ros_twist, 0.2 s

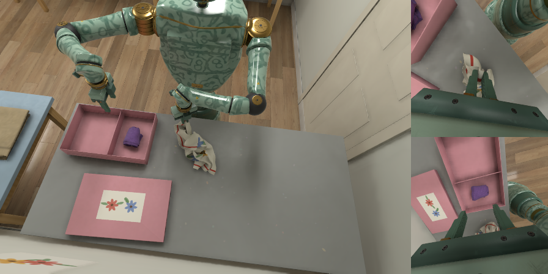R 414 -327 330, 2 -1 -100, -100 -1 -2, 59. L 358 -32 161, 1 0 -100, -54 84 -1, 10. Base. Camera 881 88 1112, -43 -1 -90, -12 99 5

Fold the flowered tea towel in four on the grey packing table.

right_twist: {linear: {x: -0.001, y: -0.005, z: 0.089}, angular: {x: 0.00, y: 0.00, z: 0.00}}
right_gripper: {position: 0.059}
left_twist: {linear: {x: 0.001, y: -0.003, z: 0.089}, angular: {x: 0.00, y: 0.00, z: 0.00}}
left_gripper: {position: 0.005}
cmd_vel: {linear: {x: 0.000, y: 0.000}, angular: {z: 0.00}}
